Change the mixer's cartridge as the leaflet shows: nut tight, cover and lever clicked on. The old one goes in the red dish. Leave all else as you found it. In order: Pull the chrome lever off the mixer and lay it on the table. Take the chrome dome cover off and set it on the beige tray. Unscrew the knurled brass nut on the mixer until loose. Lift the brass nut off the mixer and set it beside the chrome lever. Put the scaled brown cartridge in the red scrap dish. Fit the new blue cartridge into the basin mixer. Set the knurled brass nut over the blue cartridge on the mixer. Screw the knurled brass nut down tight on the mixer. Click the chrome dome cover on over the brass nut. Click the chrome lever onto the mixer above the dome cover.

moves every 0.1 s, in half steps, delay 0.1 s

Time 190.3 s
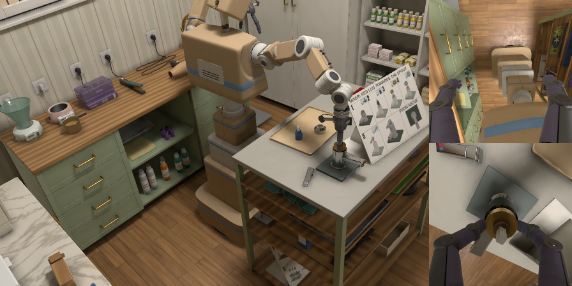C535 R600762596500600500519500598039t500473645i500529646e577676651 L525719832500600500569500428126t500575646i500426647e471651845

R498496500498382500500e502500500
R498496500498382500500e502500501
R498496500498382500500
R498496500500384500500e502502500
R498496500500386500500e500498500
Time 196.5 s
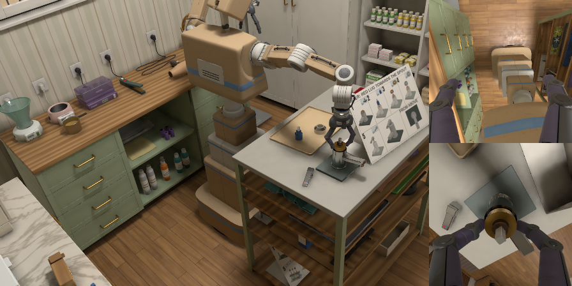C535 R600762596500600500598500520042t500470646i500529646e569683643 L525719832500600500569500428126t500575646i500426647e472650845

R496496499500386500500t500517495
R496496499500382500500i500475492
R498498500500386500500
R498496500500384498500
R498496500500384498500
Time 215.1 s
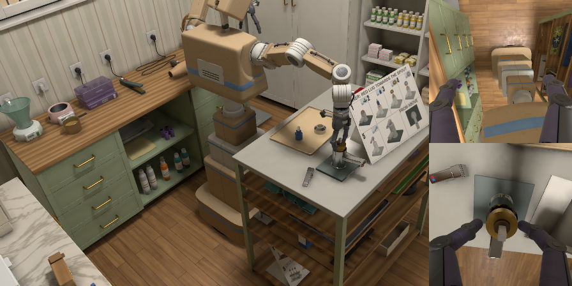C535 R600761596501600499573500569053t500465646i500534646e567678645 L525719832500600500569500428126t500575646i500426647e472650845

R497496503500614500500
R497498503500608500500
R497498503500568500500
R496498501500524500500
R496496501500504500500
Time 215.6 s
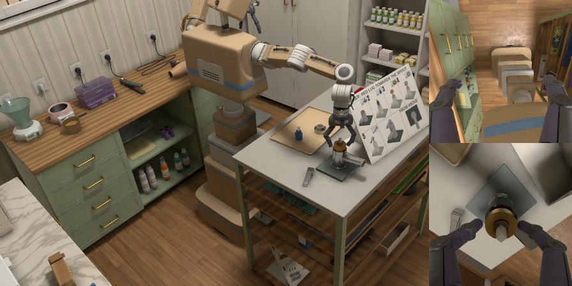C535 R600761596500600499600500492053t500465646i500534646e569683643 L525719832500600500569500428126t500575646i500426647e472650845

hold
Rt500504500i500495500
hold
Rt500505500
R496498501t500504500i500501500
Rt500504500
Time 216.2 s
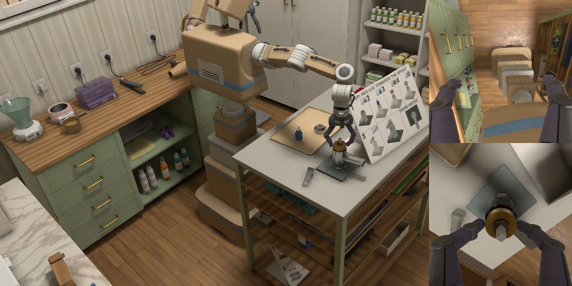C535 R600761596500600499600500492046t500469646i500531646e569684643 L525719832500600500569500428126t500575646i500426647e472650845

Rt500500501i500498500
Rt500517495i500472491
Rt500533485i500450475
Rt500544475i500440459
R496496501500494500500
R496496501500482500500t500543475i500440458
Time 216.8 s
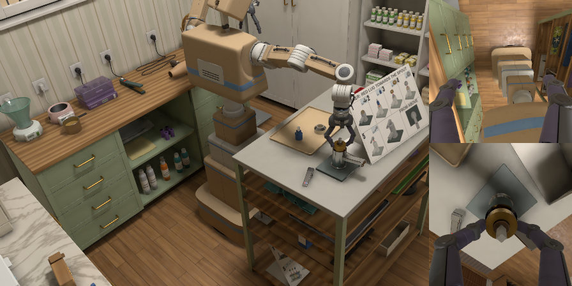C535 R600761596500600499600500492040t500473645i500529646e569684643 L525719832500600500569500428126t500575646i500426647e472650845

R498496500500446500500
R498496500500410500500
R498498500500394500500
R498498500500390500500
R498496500500390500500
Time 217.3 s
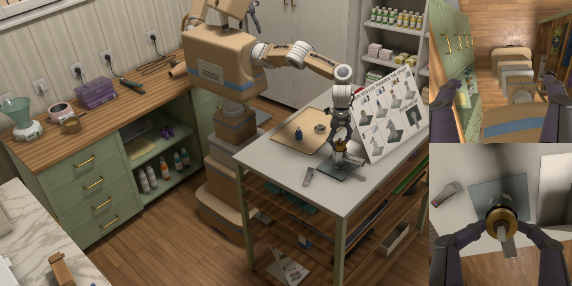C535 R600761596500600499582500557039t500473645i500529645e568680644 L525719832500600500569500428126t500575646i500426647e472650845

R498496500500390500500
R498496500500390500500
R498496500498392500500
R498496500498388500500
R498496500498388500500
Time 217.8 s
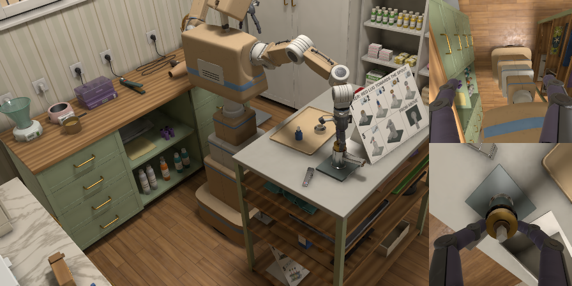C535 R600761596500600500493500600039t500473645i500529645e568675646 L525719832500600500569500428126t500575646i500426647e472650845

R498496500500392500500
R498496500500390500500
R496496501500388500500
R496496501500388500500
R496496501500390498500
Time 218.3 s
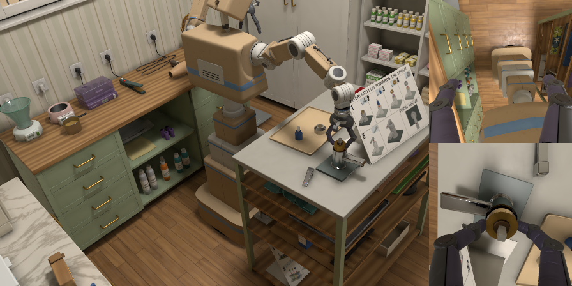C535 R601761596500600500416500555039t500473645i500529645e570672649 L525719832500600500569500428126t500575646i500426647e472650845

R496496501500388498500
R496496501500388500500
R496496501498390500500
R496496501500392498500
R496496499500392500500
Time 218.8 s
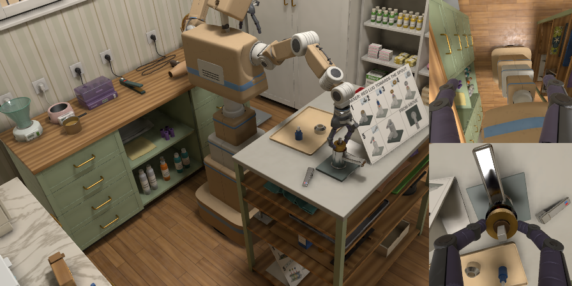C535 R601761596500600499415499447039t500473645i500530645e574672651 L525719832500600500569500428126t500575646i500426647e471650845

R496496499500392500500
R496496499500388500500
R496496499500390500500
R496496499500392500500
R498496499500412500500
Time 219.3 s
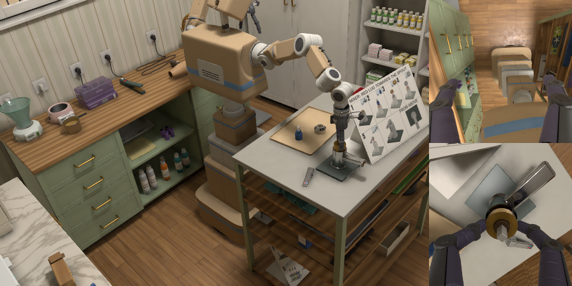C535 R600761597500600499491499400039t500473645i500529645e577674652 L525719832500600500569500428126t500575646i500426647e471650845

R498496499500434500500
R498496499500466500500
R498494500
R498492500
R498490499
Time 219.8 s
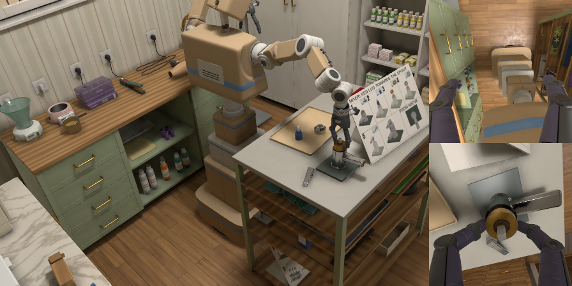C535 R600760596500600499540499408039t500473645i500530645e578676651 L525719832500600500569500428126t500575646i500426647e472650845

hold
hold
hold
R496472501
R496450501
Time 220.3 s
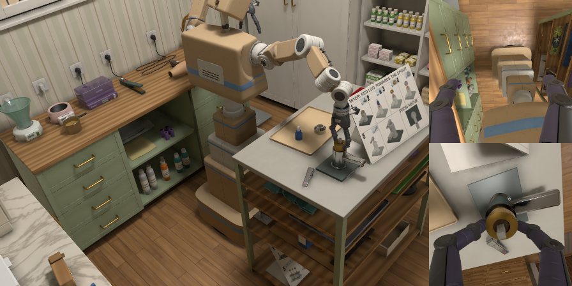C535 R600759596500600499539500408039t500474645i500530645e578676651 L525719832500600500569500428126t500575646i500426647e472650845

R487436497500510498500
R475434489501524498500
R450470481502540500500
R426512474500552500500
R415542477500554500500
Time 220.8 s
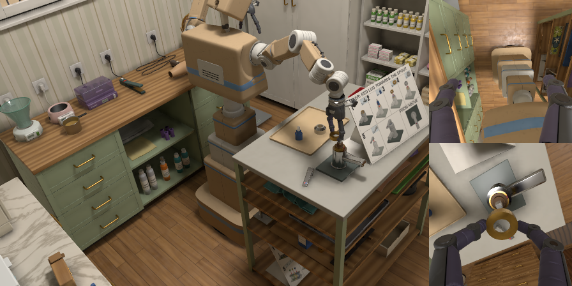C535 R593748593500600500518500402039t500474645i500530645e571670651 L525719832500600500569500428126t500575646i500426647e471650845

R416552484500548500500e473500488
R418558492498546500500e471498488
R420560500499544502500e473504488
R419564506499544502500e470508484
R420566510499544502500e467512483
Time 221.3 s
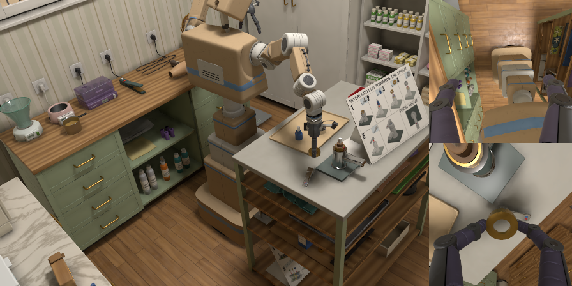C535 R571764590500600500474500403039t500474645i500530645e563670648 L525719832500600500569500428126t500575646i500426647e472651845

R428564517498542500500e465514481
R435562521500540500500e461516482
R445556521500538502500e459518481
R459550518500532502500e461520484
R476542512498522500500e474522485
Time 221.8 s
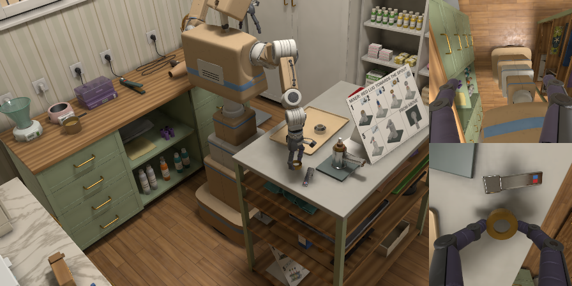C535 R554781595500600500440500420039t500474645i500530645e552673643 L525719832500600500569500428126t500575646i500426647e472650845

R491534506498512500500e485522487
R499524502e491520490
R500514500e496516493
R498504500500500500500
hold
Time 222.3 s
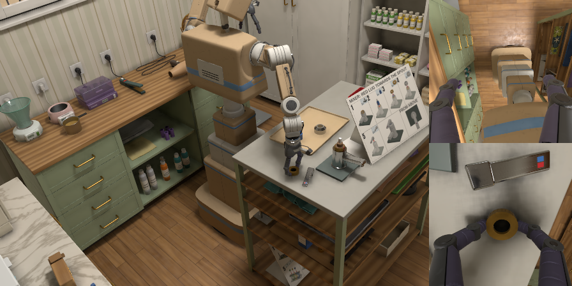C535 R553789596500600499434499425039t500474645i500530645e547678640 L525719831500600500569500428126t500575646i500426647e472651845

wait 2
Rt500523491i500463486
Rt500499500i500499500
Rt500498500i500502500
R499494502t500497500i500504500
R499480502t500494500i500505500
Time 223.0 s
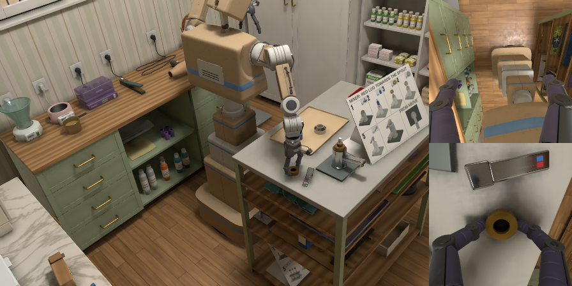C535 R553789596500600499434499425044t500471645i500532646e547678640 L525719832500600500569500428126t500575646i500426647e472650845

R500460498t500493501i500505501
R514440489i500502501
R530424481
R546418477
R559416478
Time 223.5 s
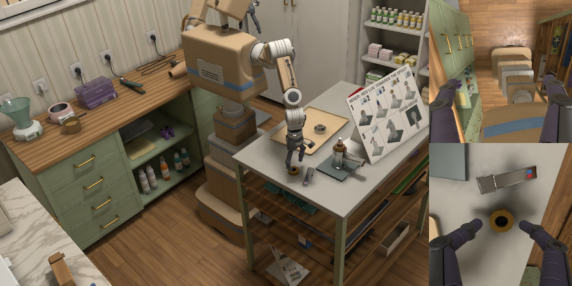C535 R556778594500600499434499425056t500464646i500536647e549672643 L525719832500600500569500428126t500575646i500426647e472650845

R564420485
R570420490
R573424497
R577430505
R581440514
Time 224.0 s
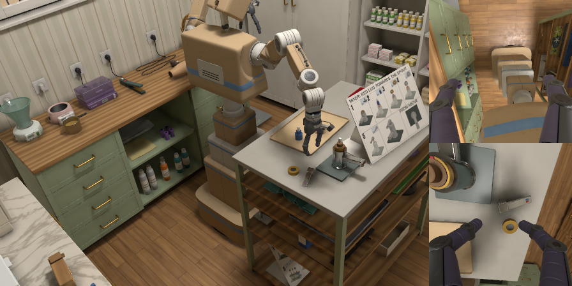C535 R574757590499600499434499425056t500464646i500536647e557666648 L525719831500600500569500428126t500575646i500426647e472650845

R583450520
R575470524
R565490522
R551506515
R535516508
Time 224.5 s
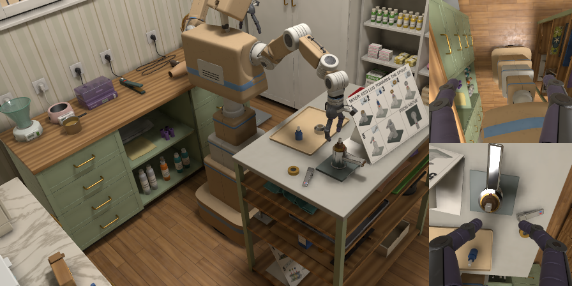C535 R595747595499600499434499425056t500464646i500536647e567665653 L525719832500600500569500428126t500575646i500426647e472650845

R517512504
hold
hold
R496496499500500498500
R496500501t500505500i500495500
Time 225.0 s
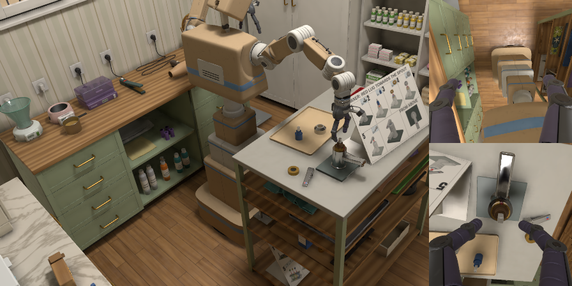C535 R600749596499600499434499425056t500464646i500536647e570667653 L525719832500600500569500428126t500575646i500426647e471650845

R498512500
R498524500t500505500i500495500
R496532501t500501500i500498499
R496532501t500512497i500482495
R496528501t500503500i500497500
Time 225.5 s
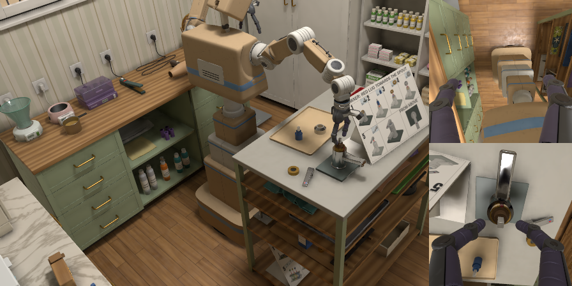C535 R600754596500600499434499425046t500469646i500531647e570668652 L525719832500600500569500428126t500575646i500426647e472650845

R498520500t500515496i500479494
R498512500t500496502i500506502
R496506501
R497502503502500500500t500492502i500511503
Ri500505501
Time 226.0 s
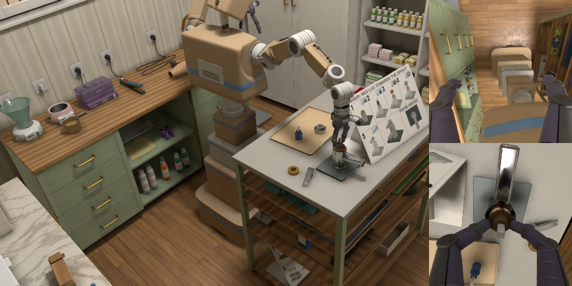C535 R600760596500600499434499425032t500474646i500523646e571671650 L525719832500600500569500428126t500575646i500426647e472650845

hold
R498496499
hold
hold
Rt500505500i500495500
hold
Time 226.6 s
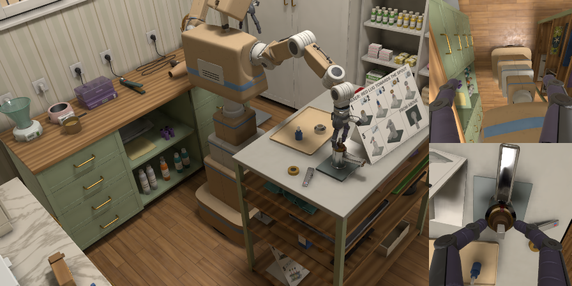C535 R600760596500600500434500425040t500471646i500528647e571671650 L525719832500600500569500428126t500575646i500426647e472650845

Rt500505500i500495500
Rt500505500i500495500
Rt500504500i500495500
Rt500505500i500495500
Rt500504500i500495500
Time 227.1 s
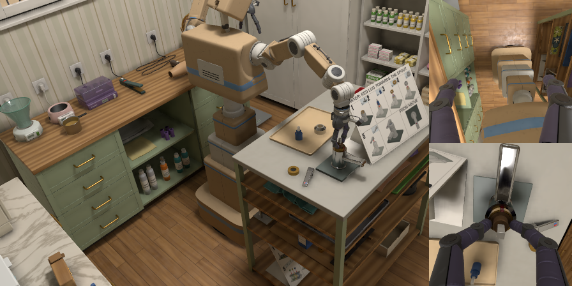C535 R600760596500600500434500425025t500479646i500521647e571671650 L525719832500600500569500428126t500575646i500426647e472650845

Rt500505500i500495500
Rt500508497i500487495
Rt500525487i500464479
Rt500538475i500448458
Rt500541470i500444450
Rt500540472i500443449
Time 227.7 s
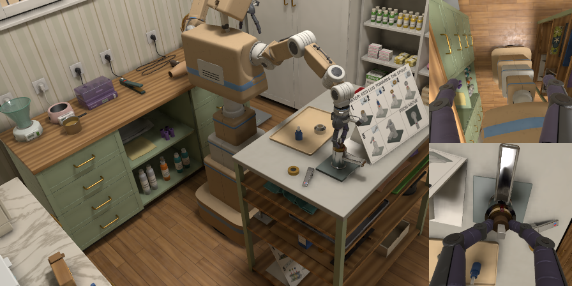C535 R600760596500600500434500425018t500484645i500519647e571671650 L525719832500600500569500428126t500575646i500426647e472650845

hold
R496494501i500443448
R496490501
R496484501
R496480501
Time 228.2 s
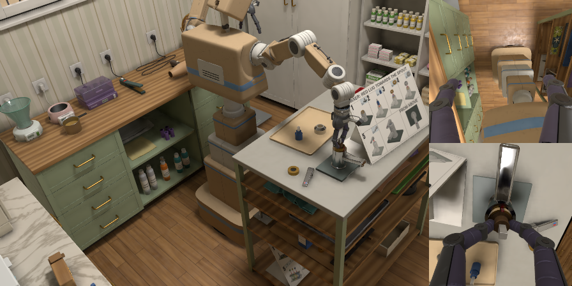C535 R600760596499600499434499425017t500485644i500519647e571671650 L525719831500600500569500428126t500575646i500426647e472650845

R496476501
R496474501
R496476501t500538474i500442447
R498474500
hold
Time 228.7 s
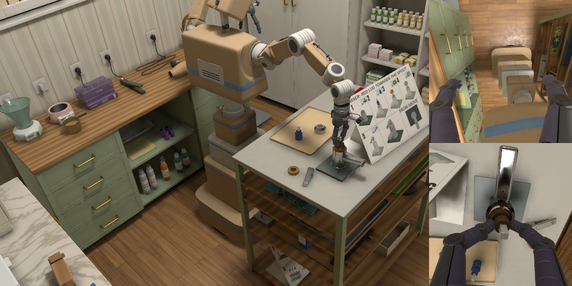C535 R600757596500600500434500425017t500486644i500519648e570669651 L525719832500600500569500428126t500575646i500426647e471651845

hold
R498492500500500498500
hold
hold
hold
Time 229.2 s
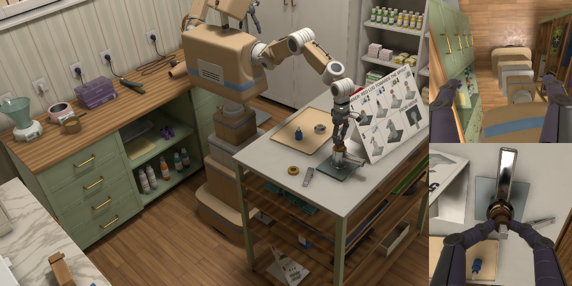C535 R600756596500600500434500425016t500486644i500518647e570669651 L525719832500600500569500428126t500575646i500426647e471651845

hold
Re496510491
R498490500
R498480500
R497466503
R493448506500504500500t500538473i500444450
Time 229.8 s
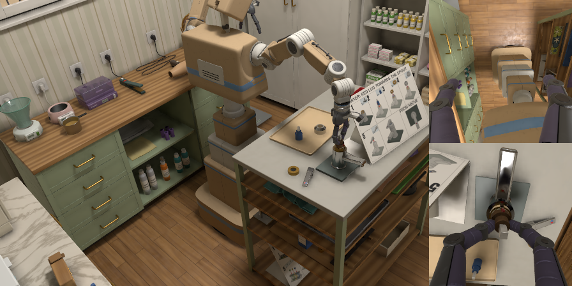C535 R601755596500600500434500425016t500486644i500518647e569669650 L525719831500600500569500428126t500575646i500426647e471651845

R489438513500512500500
R473450535500534500500
R461478554498560500500
R460504557499576502500
R462514556501582504500e455480502
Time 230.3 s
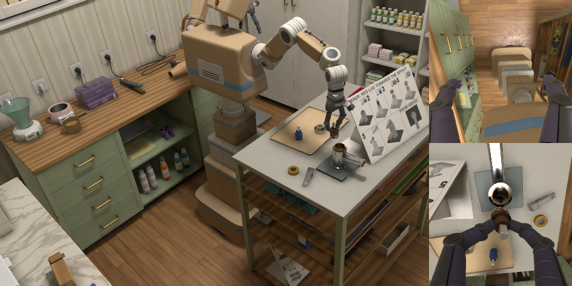C535 R595745604500600498413499450016t500486644i500518647e563659656 L525719832500600500569500428126t500575646i500426647e471651845

R470514548501578504500e459496491
R478510538501572504500e454520470
R482512537501574504500e452542454
R482514539501578504500e459548454
R485520542501582506500e469544464
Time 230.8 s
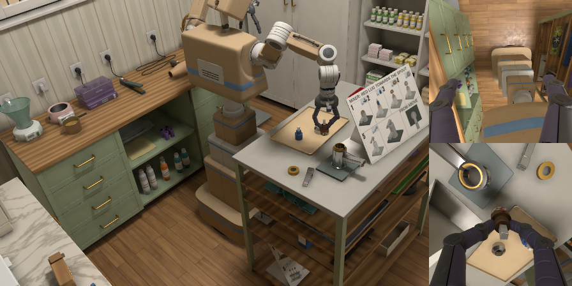C535 R589749616496600500402496519016t500486644i500518647e550661651 L525719832500600500569500428126t500575646i500426647e472650845

R488524548503586505500e476542469
R493530557503578503500e477542472
R500538572502558501500
R509538584502536501500e495522487
R520534594502516501500e516504498
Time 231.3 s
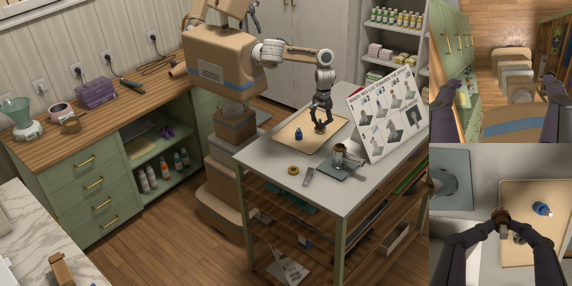C535 R587758631495600504434493575016t500486644i500518647e541672643 L525719832500600500569500428126t500575646i500426647e472650845

R531528600
R540520595
R550514593
R557508585
R564502584e584500518
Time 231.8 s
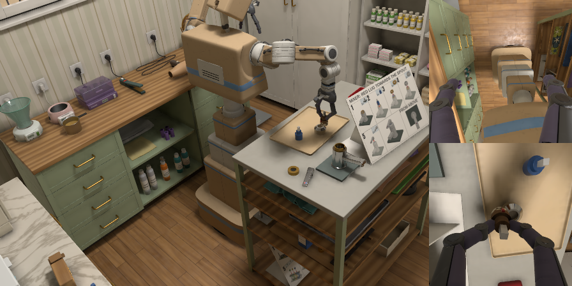C535 R598765657494600505437492577016t500486644i500518647e551675642 L525719832500600500569500428126t500575646i500426647e472651845

R570498580e590498526
R575496577e592502534
R576494573e589504541
R574494573500500498500e585504548
R573494578e584506554
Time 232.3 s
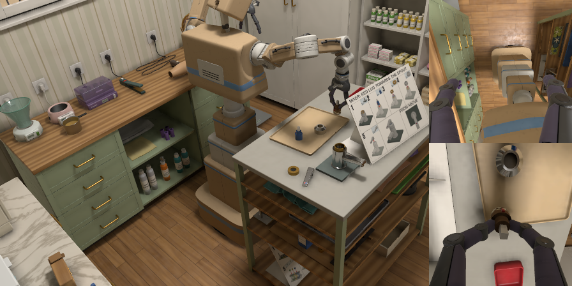C535 R616765676494600505437492577016t500486644i500518647e575675650 L525719832500600500569500428126t500575646i500426647e472650845

R574496579e578504562
R569496578e571502570
R566496579501500498500e565498577
R566496581e557492587
R566496583
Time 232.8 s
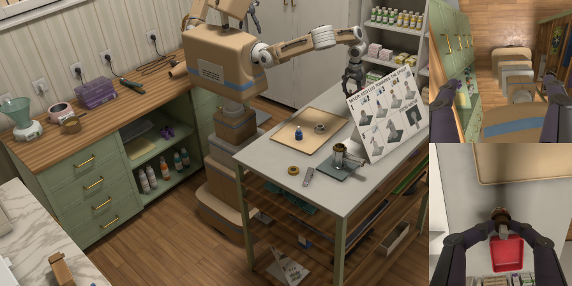C535 R638765699494600505437492578016t500486644i500518647e595676668 L525719832500600500569500428126t500575646i500426647e471650845

R564498584501500498500
R557498579
R552496574
R541496560
R532496548
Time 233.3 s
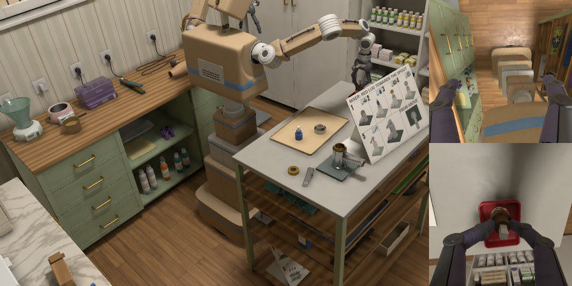C535 R653766718494600505438492578016t500486644i500518647e607676694 L525719832500600500569500428126t500575646i500426647e471650845

R522496534
hold
hold
hold
hold
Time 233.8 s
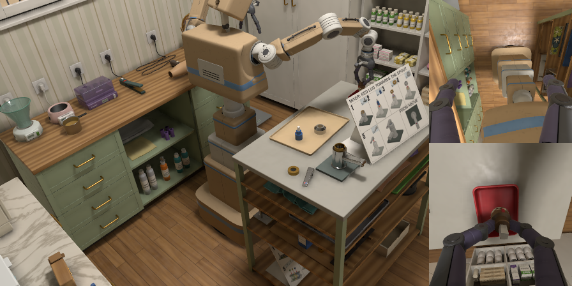C535 R658766726494600505437492577016t500486644i500518647e609678703 L525719832500600500569500428126t500575646i500426647e471650845

R498514500
R500534498
R501548496
R501548496500500500500
R499540496
